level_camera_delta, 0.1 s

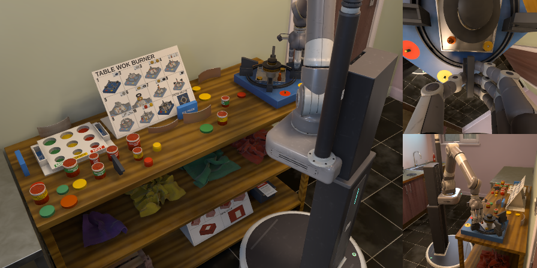R 432 876 1712, 4 99 10, 20 -11 97, 9, tips 0 -17 175, 30 15 178, 0 15 178, -30 16 178. Base. Camera 1010, -2 60 80, 100 4 0

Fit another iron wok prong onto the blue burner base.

R500499500500500500499t500499500i500501500m500501500r500501500 B500500500
